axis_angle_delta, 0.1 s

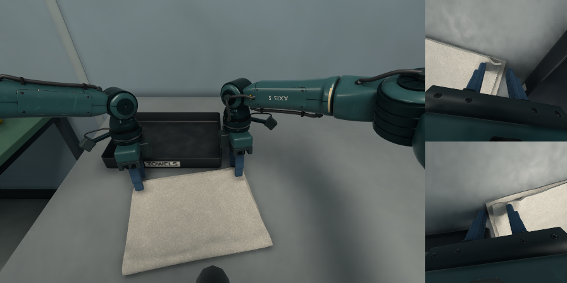R 516 -64 824, -18 -4 -98, -96 -19 18, 40. L 468 191 825, -18 -4 -98, 96 19 -18, 40. Base. Head 0 40. Camera 114 0 1253, 77 0 -64, 0 -100 0

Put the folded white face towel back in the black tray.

right position: 0.0 0.0 0.9; gripper: 4.6
left position: 0.0 0.0 0.9; rotation: -0.71 0.00 0.71 0.7; gripper: 4.6
base: 0.0 0.0 0.0
